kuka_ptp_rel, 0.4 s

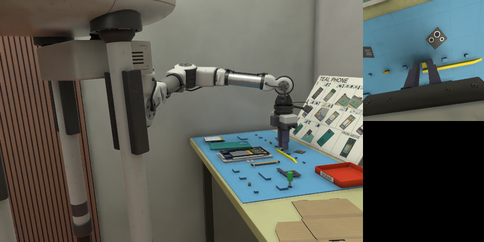R joints -25 101 98 92 -101 -81 -30, 753 -198 21, 1 0 -100, -60 -80 0, 19. Torso joints 599. Base. Camera -228 -652 346, 69 69 -20, 70 -72 -6

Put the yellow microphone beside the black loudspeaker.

PTP_REL {A1 0.01, A2 -0.03, A3 -0.01, A4 0.09, A5 0.03, A6 -0.01, A7 -0.12}
GRIP(7.8)
